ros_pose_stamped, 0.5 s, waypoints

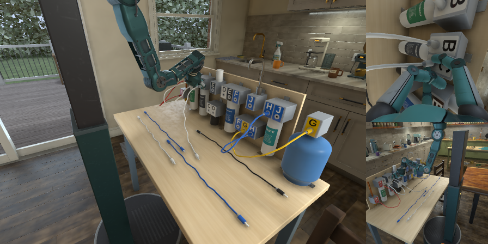R 541 162 247, 67 36 -65, 74 -35 57, 30, tips 0 29 107, 17 10 152, -18 10 152. Base. Camera -134 -735 579, 47 75 -46, 85 -53 0
pose: {position: {x: 0.5412, y: 0.1624, z: 0.2471}, orientation: {x: 0.712, y: 0.563, z: 0.412, w: 0.075}}
gripper: {position: 0.0297}
thumb: {thumb_x: 0.0000, thumb_y: 0.0293, thumb_z: 0.1067}
index: {index_x: 0.0172, index_y: 0.0099, index_z: 0.1522}
middle: {middle_x: -0.0176, middle_y: 0.0101, middle_z: 0.1525}
base: {forward: 0.0000, left: 0.0000, turn_left: 0.000}

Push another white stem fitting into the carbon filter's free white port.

pose: {position: {x: 0.5364, y: 0.1631, z: 0.2444}, orientation: {x: 0.706, y: 0.571, z: 0.413, w: 0.071}}
gripper: {position: 0.0295}
thumb: {thumb_x: 0.0000, thumb_y: 0.0292, thumb_z: 0.1068}
index: {index_x: 0.0174, index_y: 0.0100, index_z: 0.1522}
middle: {middle_x: -0.0180, middle_y: 0.0104, middle_z: 0.1520}
